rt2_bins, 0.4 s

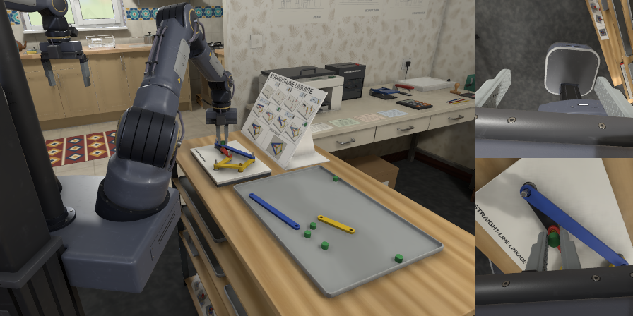R 569 -259 77, 0 0 -100, 12 -99 0, 15. L 402 192 326, 0 0 -100, 0 -100 0, 110. Base. Camera -544 -484 536, 89 14 -42, 14 -99 -2

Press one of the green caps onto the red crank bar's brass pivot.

0 128 128 114 128 128 128 254 128 128 128 128 128 128 0 128 128 128
